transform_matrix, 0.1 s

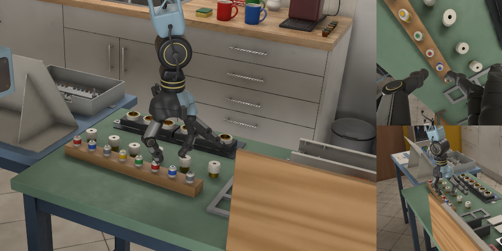R 618 -168 99, 4 -2 -100, 85 -52 4, 43, tips 0 -38 176, 30 120 161, 0 28 178, -30 125 157. Camera -410 -792 742, 79 45 -43, 51 -86 5
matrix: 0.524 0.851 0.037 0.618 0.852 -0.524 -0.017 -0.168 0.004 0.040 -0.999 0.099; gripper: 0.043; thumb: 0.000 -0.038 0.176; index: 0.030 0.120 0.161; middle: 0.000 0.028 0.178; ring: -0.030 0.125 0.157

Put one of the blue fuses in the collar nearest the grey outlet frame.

matrix: 0.524 0.851 0.036 0.618 0.852 -0.523 -0.017 -0.167 0.004 0.040 -0.999 0.099; gripper: 0.038; thumb: 0.000 -0.036 0.176; index: 0.030 0.124 0.158; middle: 0.000 0.023 0.177; ring: -0.030 0.123 0.158
